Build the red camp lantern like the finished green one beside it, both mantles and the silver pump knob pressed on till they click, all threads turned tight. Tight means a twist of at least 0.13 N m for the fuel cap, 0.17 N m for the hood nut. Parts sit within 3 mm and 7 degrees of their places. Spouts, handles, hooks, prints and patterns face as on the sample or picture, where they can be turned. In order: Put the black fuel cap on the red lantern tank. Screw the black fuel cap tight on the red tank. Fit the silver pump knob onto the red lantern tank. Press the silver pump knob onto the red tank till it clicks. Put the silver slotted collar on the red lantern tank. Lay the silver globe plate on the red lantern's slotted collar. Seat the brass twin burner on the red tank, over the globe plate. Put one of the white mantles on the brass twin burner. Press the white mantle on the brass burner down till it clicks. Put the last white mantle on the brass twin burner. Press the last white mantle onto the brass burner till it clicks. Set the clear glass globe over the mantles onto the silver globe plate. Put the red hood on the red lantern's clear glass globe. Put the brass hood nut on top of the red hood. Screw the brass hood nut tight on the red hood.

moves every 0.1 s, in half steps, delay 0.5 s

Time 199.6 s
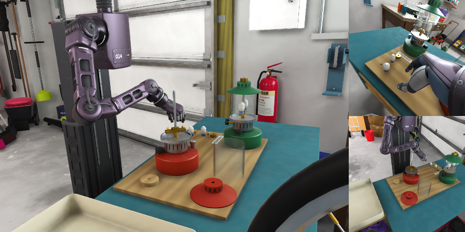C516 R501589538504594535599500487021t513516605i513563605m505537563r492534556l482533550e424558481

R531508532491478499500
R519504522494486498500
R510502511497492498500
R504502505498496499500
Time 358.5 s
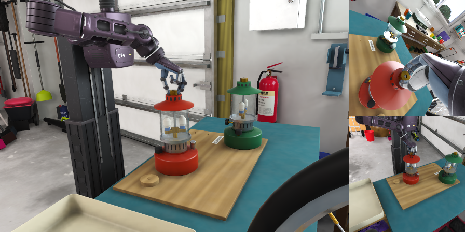C516 R495543476500600500600500507019t512523604i520555605m504555605r492533551l483533546e413485446

R501500498500510500500
Rt508528489r500501499l500501499
hold
hold
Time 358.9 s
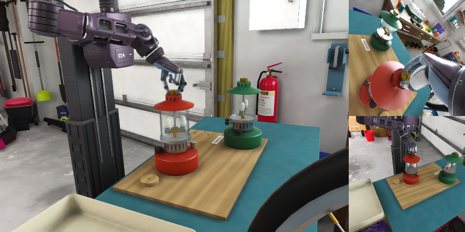C516 R495543476500600500600500495018t509523604i520554605m504555605r492533549l482533544e413485446

R501502503499502502500t509529488i498485494m500486494r500501499
R501504503
R501506503
R501508503
R501508503500504500500
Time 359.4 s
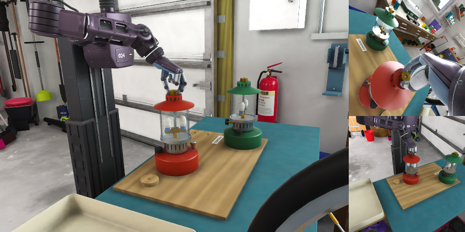C516 R495543476500600500600500490018t509524604i520554605m504555605r492534548l482535543e414485446

R501508503500506500500t510529487r500501500
R501510503500510500500
R501510503500512500500
R501508503500512500500t512529487e509494501
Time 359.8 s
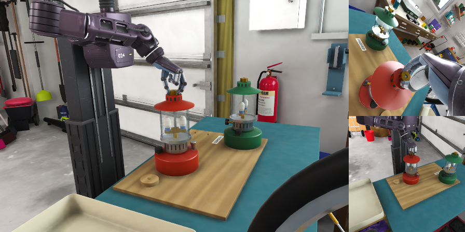C516 R495543476500600500599500490018t509524604i520554605m505555605r492535547l482535543e414485446

R501508503501512503500e507496500
R501508503501512503500e507500500
R501508503502512501500
R501508503500508500500t514530487m500485494
